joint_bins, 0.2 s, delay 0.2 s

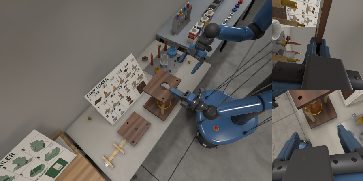R joints -25 -4 119 12 -82 -18, 460 8 258, 42 41 -81, 70 -71 0, 94. L joints 15 -11 90 101 -45 -15, 538 173 239, 87 -50 0, 0 0 100, 12. Torso joints 763. Base. Camera 587 598 988, 18 -47 -86, -98 -15 -12

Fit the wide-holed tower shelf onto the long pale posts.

128 128 129 128 128 128 255 128 129 121 133 126 120 1 128 128 128 128
